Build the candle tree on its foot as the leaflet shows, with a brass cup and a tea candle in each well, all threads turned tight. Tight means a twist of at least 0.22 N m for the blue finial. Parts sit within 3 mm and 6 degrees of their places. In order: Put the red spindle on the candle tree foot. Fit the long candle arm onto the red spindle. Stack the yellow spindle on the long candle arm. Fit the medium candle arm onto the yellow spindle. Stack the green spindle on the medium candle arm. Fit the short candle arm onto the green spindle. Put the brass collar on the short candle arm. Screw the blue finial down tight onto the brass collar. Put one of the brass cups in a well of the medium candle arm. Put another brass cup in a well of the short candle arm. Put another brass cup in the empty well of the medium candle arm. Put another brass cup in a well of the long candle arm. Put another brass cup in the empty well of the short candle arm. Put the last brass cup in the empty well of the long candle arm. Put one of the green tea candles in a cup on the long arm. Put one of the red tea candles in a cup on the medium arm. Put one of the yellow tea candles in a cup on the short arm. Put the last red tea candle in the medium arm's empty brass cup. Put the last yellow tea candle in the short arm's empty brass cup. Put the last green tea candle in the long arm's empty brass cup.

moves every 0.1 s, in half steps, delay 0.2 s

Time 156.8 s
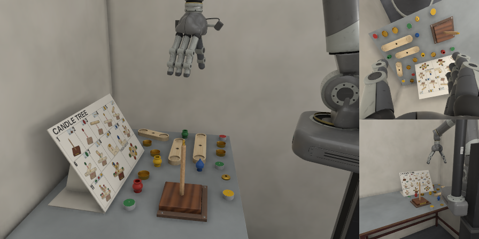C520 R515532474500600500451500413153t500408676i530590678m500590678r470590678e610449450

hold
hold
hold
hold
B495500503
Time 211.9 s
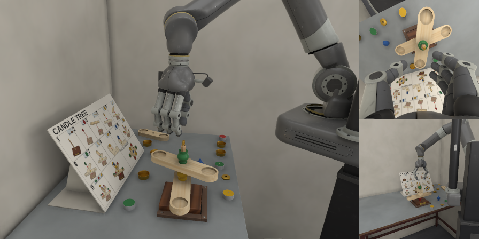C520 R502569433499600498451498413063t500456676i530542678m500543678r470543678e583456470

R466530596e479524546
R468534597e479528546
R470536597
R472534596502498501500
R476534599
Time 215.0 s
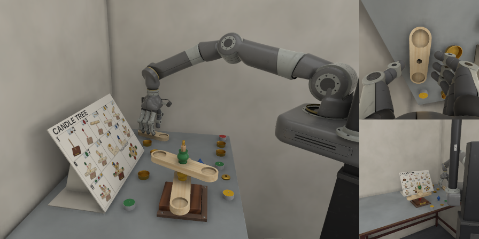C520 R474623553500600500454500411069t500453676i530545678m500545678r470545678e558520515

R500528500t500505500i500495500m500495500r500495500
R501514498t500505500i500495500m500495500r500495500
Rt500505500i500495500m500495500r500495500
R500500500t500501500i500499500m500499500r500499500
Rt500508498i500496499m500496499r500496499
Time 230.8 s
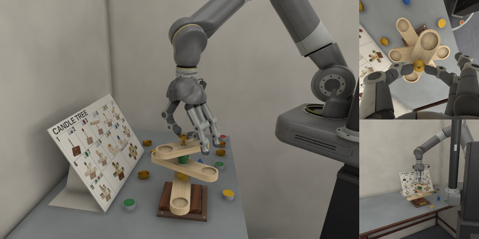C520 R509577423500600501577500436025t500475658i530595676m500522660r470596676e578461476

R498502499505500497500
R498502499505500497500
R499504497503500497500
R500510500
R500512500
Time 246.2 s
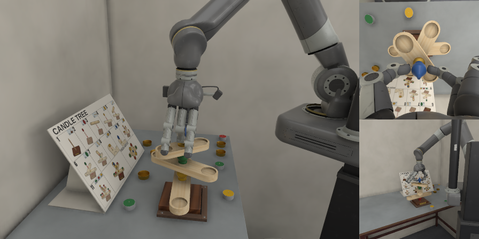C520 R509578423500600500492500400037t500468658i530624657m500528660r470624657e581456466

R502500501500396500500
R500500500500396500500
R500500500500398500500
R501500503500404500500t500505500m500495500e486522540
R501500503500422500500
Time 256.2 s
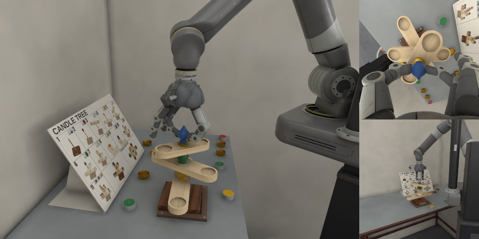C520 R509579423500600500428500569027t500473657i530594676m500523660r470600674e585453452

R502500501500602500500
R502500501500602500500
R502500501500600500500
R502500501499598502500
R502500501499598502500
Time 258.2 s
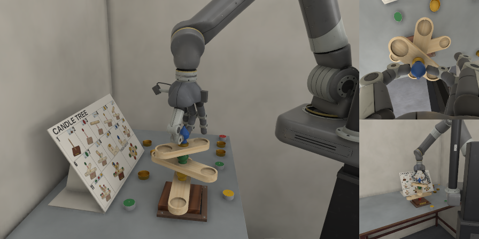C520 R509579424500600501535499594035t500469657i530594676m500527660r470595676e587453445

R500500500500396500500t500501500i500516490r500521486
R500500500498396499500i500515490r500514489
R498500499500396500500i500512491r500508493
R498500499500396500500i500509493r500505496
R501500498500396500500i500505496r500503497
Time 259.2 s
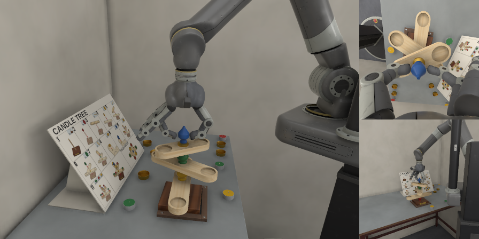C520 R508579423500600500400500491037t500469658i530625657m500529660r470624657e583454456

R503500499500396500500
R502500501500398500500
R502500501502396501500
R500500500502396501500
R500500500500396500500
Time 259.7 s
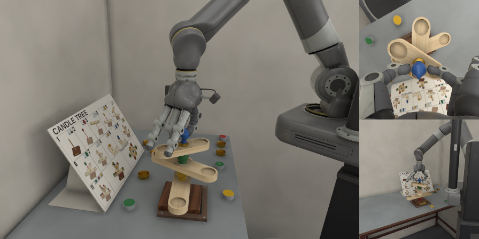C520 R509579423500600499455499411037t500469658i530625657m500529660r470625657e581456463

R502500501501396498500
R502500501501398498500
R500500500500398500500
R501500503500396500500
R501500503500396500500
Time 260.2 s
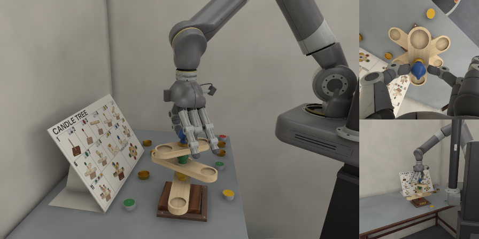C520 R509579423500600500552500414037t500469658i530624657m500529660r470625657e579458470

R502500501500406500500t500505500m500495500e486522540
R500500500500426500500
R499500502500450500500t500501500m500495500
R501500498500478500500t500501499m500497498r500499501
R503500499500508500500t500508496i500497503m500486493r500494505
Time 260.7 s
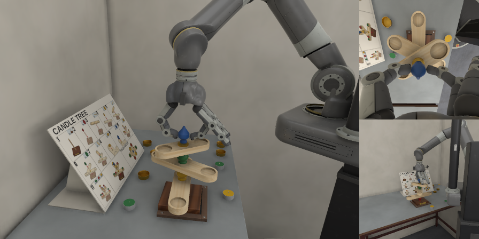C520 R509579423500600500599500489032t500471658i530624657m500526660r470625657e576463480

R500500500500536500500t500515492i500493506m500476486r500493506
R500500500500562500500t500518491i500491507m500474485r500492506e511484470
R501498498500586500500t500519491i500490508m500473485r500492506e515476457
R501498498500600500500t500518492i500493505r500492506
R500498500500604500500i500497502m500474486r500492505
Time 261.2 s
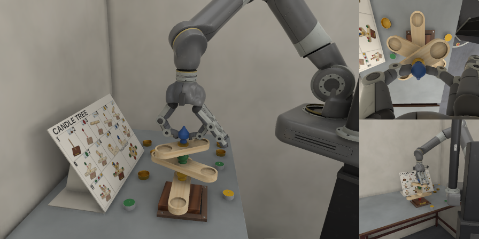C520 R509579423500600500596500473027t500473656i530617664m500523658r470618662e577462477

R500498500500604500500t500517492i500498501r500492505
R500498500500604500500t500516492i500496502m500475487r500492505
R500498500500604500500t500514493i500495503m500477488r500492505
R498498499500604500500t500514494i500494503m500478489r500492505
R498498499500604500500t500513494i500494503m500479490r500491504
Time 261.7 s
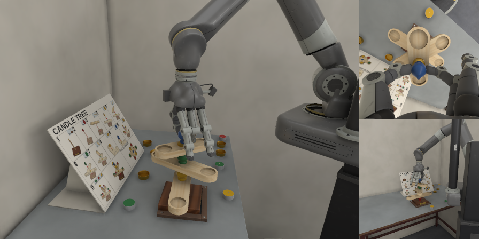C520 R509579423500600500529500404026t500473657i530608670m500523659r470606670e580457468

R500498500500604500500
R498500499500604500500i500495502m500480490r500495502
R497500501502604501500t500512495i500495502m500481491
R499500502502602501500i500495502
R499500502500602500500i500496502
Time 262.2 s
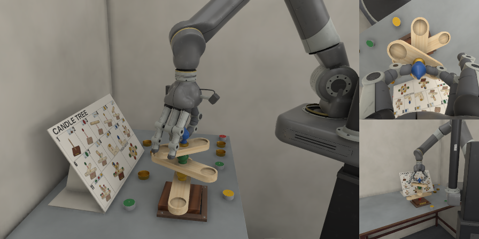C520 R509579423500600500434500425027t500473657i530600674m500523659r470595676e582455461

R499500502500604500500
R499500502500604500500m500482492
R499500502500604500500
R501500503500604500500
R501500503500604500500t500511495
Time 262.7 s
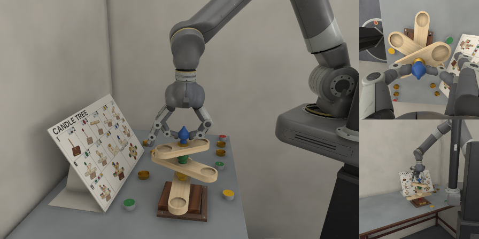C520 R509579423500600500401500515027t500473657i530594676m500523659r470594676e584454454

R501500503500604500500
R501500503500604500500
R501500503500604500500
R502500501500604500500
R502500501500602500500
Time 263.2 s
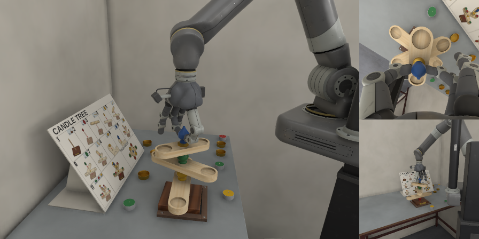C520 R509579423500600500460500592027t500473657i530594677m500523659r470594676e585453449

R502500501500600500500
R502500501500598500500
R502500501500598500500
R502500501500584500500
R502500501502566501500t500510496m500485494
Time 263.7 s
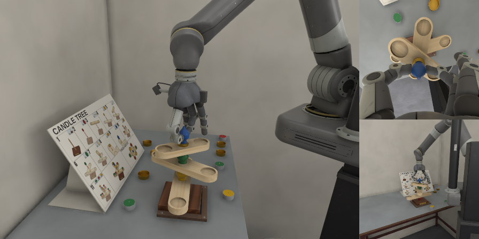C520 R509579423500600500555500584027t500473657i530594677m500523659r470594676e587453444

R502500501500538500500t500504499m500493498
R502500501500512500500t500499500m500500501
R502494501t500498500m500501500
R500488500t500497499m500503499
R500482500499500502500t500497500m500504499
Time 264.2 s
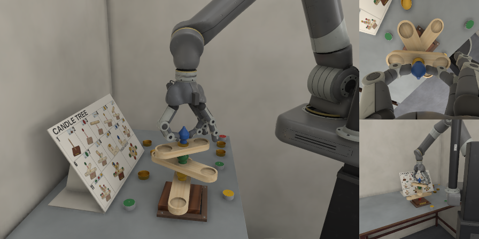C520 R509579423500600500589500546029t500472658i530594677m500524660r470594676e588453441

R500478500t500492500i500513494m500509499r500513494
R502486501t500494500i500519489m500507500r500517491
R500494500t500496500i500522486r500517490
Rt500499500i500518487m500502501r500516489
Ri500512491r500514489
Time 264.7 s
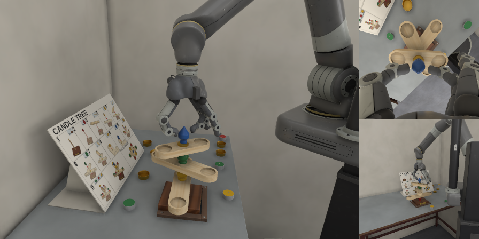C520 R509575423500600500589500546043t500465658i530605672m500532659r470604672e590451441

Ri500507494r500511492
Rt500496506i500499500m500505505
Rt500483515i500489508m500520514
Rt500465520i500477515m500541518r500501499
Rt500451513i500473517m500543513
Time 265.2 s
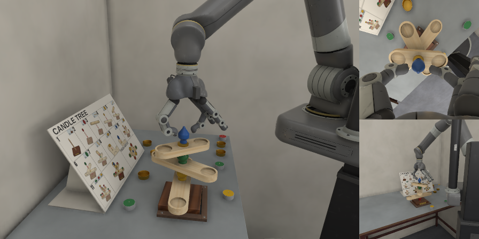C520 R509575423500600500589500546048t500463659i530622659m500535661r470624658e590451441

Rt500464506i500478512m500535504
Rt500479499
Rt500490497m500508499
Rt500494498
R500500500500498500500t500499498i500497500m500498499
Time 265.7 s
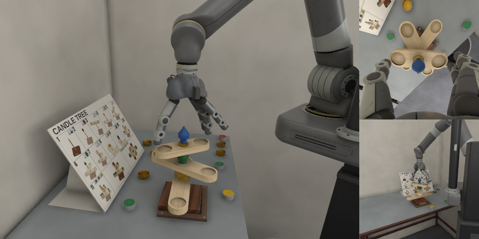C520 R509575423500600500589500546152t500413678i530592678m500588679r470625657e590451441

R503500499500480500500t500509499i500489500m500489500
R504500499500456500500t500511500i500488500m500489500
R508500500500430500500t500511500i500489500m500489500
R508500502500410500500t500508500i500489500m500489500
R507500504500402500500t500507500i500489500m500489500
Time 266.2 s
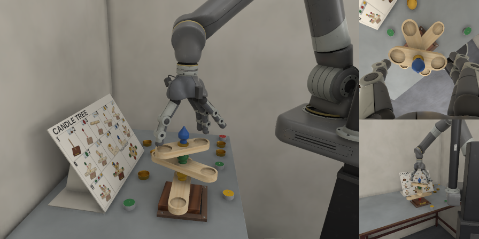C520 R509575423500600500580500560141t500417676i530581678m500581679r470625657e590451442

R506500506501402498500t500506500i500489500m500489500
R505498506501400498500t500506500i500489500m500489500
R503498505500400500500t500507500i500489500m500489500
R500500506500400500500t500508500i500489500m500489500
R498500506500402500500t500509500i500489500m500489500
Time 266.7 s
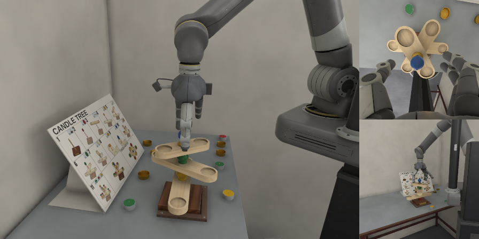C520 R511575424500600500500500600114t500427677i530565678m500564678r470625657e590451447

R496500507500402500500t500509500i500488500m500489500
R496500505500402500500t500509500i500488500m500489500
R495500503500400500500t500510500i500488500m500488500
R491500501501400498500t500510500i500488500m500488500
R491500501501402498500t500510500i500488500m500488500
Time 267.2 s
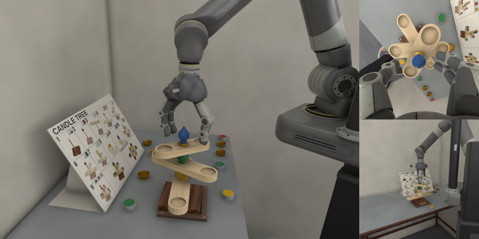C520 R511575426500600500418499557086t500438677i530547678m500548678r470625657e589451451

R491500501500402500500t500510500i500494500m500494500
R491498501500400500500t500511499i500495499m500494499
R490498499500400500500t500511499
R491500495500400500500t500512500i500498500
R492502493500398500500t500501500i500499500
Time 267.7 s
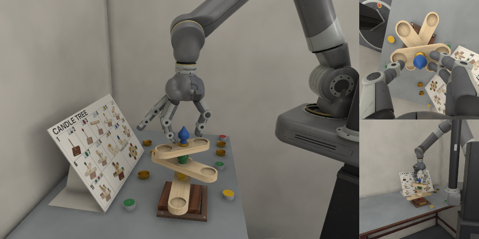C520 R508574426500600500407500464059t500452676i530534678m500534678r470625657e586453456

R494500492500396500500t500510498i500491498m500491498r500496503
R494500492500396500500t500506499i500499500m500500501r500501500
R497500491500396500500t500513498i500493499m500493499r500497502
R499500491500396500500t500502501i500504501m500504501r500502498
R501500490500396500500
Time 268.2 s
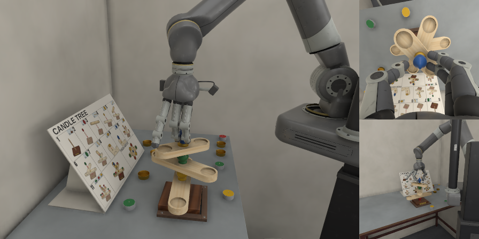C520 R506575424500600500480500402040t500464675i530528677m500527677r470622659e583455461

R505500491500396500500
R505500491500396500500
R507500492500396500500
R508500494500398500500
R508500496500412500500
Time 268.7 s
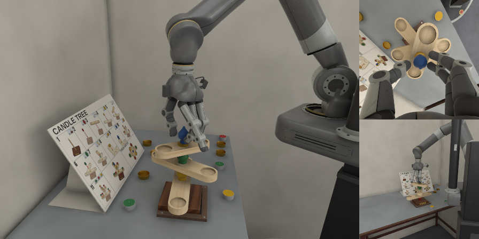C520 R506574421500600500572500431041t500467676i530531678m500531678r470624657e580457467

R507500498500430500500
R504500499500458500500
hold
hold
Rt500502500i500499500m500499500
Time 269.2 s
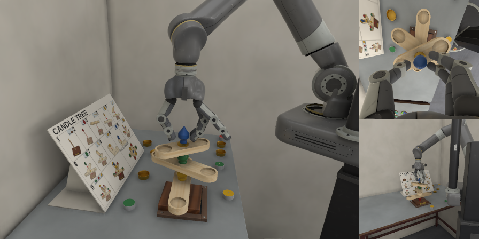C520 R508575420500600500600500498041t500467676i530531678m500531678r470624657e579459472

Rt500505500i500496500m500496500
hold
Rt500505500i500496500m500496500
Rt500505500i500496500m500496500
Rt500505500i500496500m500496500
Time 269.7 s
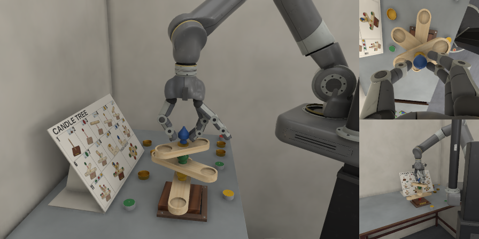C520 R508575420500600500600500498034t500471676i530528678m500528678r470624657e579459472

Rt500505500i500496500m500496500
Rt500505500i500496500m500501500
Rt500501500i500496500
Ri500496501
Rt500499500i500496501
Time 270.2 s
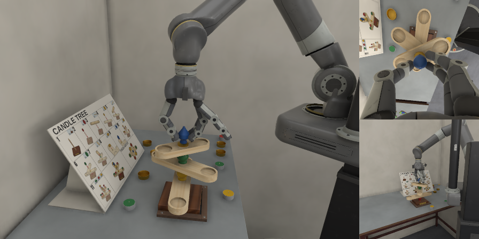C520 R508575420500600500600500498027t500476676i530522678m500526678r470624657e579459472

R502500501500502500500i500495500
R498500499500522500500t500507498i500496498m500495499r500499501
R496500501500548500500t500517494i500490496m500488497r500497503
R493500502500576500500t500524490i500485493m500483494r500494505
R492498504500598500500t500526488i500483492m500481493r500492506
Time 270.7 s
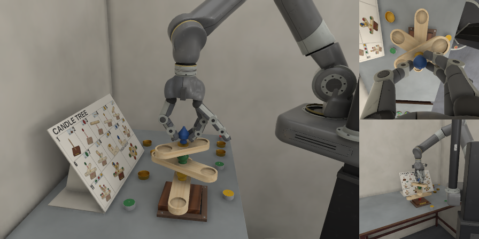C520 R508575421500600500599500486026t500477676i530518678m500526678r470624657e579459472

R494498506500606500500t500527487i500481491m500479492r500492506
R495498509500608500500t500528486i500480491m500478492r500492506
R497498510500608500500r500492505
R499496510500608500500r500492505
R501496509500606500500t500527487r500492505
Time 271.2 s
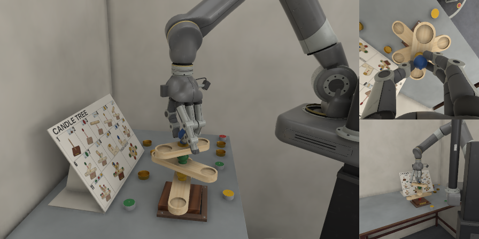C520 R506575422500600500545500411022t500479675i530517677m500524677r470613666e580457466

R501498509502604501500r500493504
R503498509502602501500r500493504
R506498508500602500500r500493504
R506498506500604500500
R508498507500604500500r500494503
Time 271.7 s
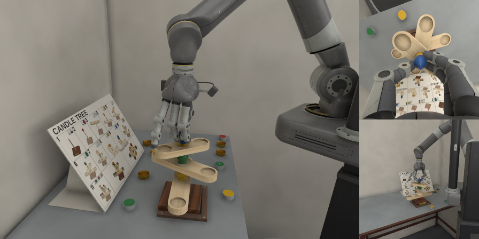C520 R507575425500600500448500414022t500479675i530517677m500524677r470602672e583454460

R510498503500602500500
R510498501500602500500
R508498500500602500500
R509498499500600500500
R509498497500600500500
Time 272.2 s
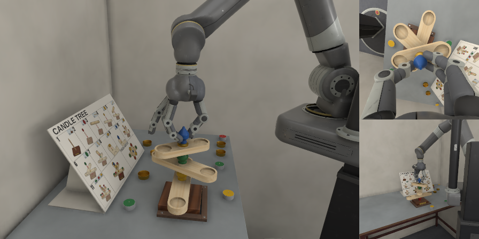C520 R509575426500600500400500497022t500479675i530517677m500524677r470595676e587452455

R508498496500600500500
R508498494500598500500
R506498494500598500500
R504498493500600500500
R500498492498600499500t500522490i500484493m500482493r500498501
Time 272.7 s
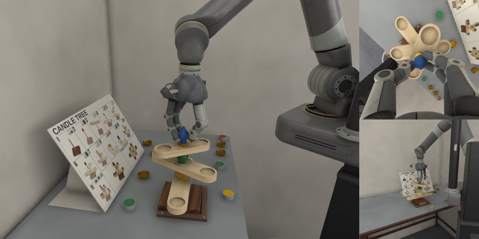C520 R511575424500600500439500579022t500479675i530517677m500524677r470595676e590451450

R500498492498598499500t500519492i500487495m500485495
R500498494500584500500m500484495
R499498496500564500500
R499498497500538500500t500522491i500485494m500482494r500501500
R502498501500516500500t500524489i500484493m500479492
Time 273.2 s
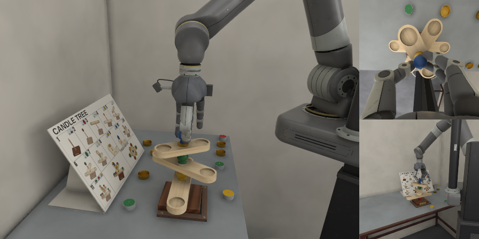C520 R511575422500600500521500598022t500479675i530517677m500525677r470594676e590451445

Rt500527487i500482492m500476491
hold
Rt500522490i500489495m500482494
Rt500517495i500491497m500484496r500499500
Rt500492506i500517506m500507504r500498501
Rt500458509i500549507m500529507r500497501
Rt500435502i500567502m500553503r500497501
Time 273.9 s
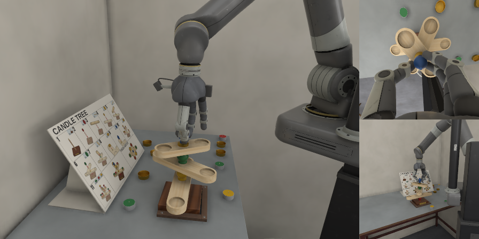C520 R511575422500600500532500595023t500479675i530516677m500525678r470595676e590451444

R500502500t500441497i500556496m500546500r500497501
Rt500462493i500529495m500531496
Rt500481494i500514495m500520494
Rt500490496
Rt500497497i500501498m500505497r500497500
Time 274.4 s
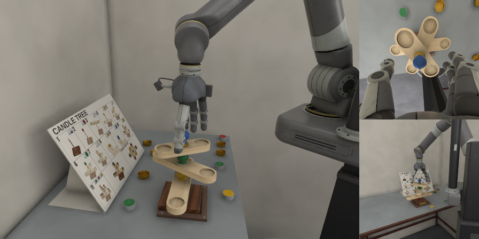C520 R511575422500600500532500595137t500417680i530584681m500577683r470591678e591451444

R502484501t500507498i500491499m500492498r500488500
R506464502t500510499i500488500m500489500r500488500
R509440511500498500500t500511500i500488500m500489500r500488500
R510426522501496498500t500509500i500488500m500489500r500489500
R501436538501496498500t500507500i500488500m500489500r500488500
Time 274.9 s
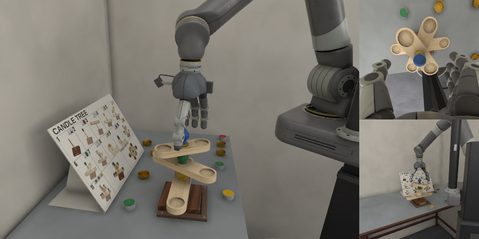C520 R512571422500600500532500595140t500417676i530581678m500580678r470580678e593450445

R491458556500496500500t500506500i500488500m500489500r500488500
R479488573501496498500t500506499i500488500m500489500r500488500
R469512587503496499500t500507499i500488500m500489500r500488500
R464528589t500508499i500488500m500489500r500488500
R465536587500496500500t500509500i500488500m500489500r500488500
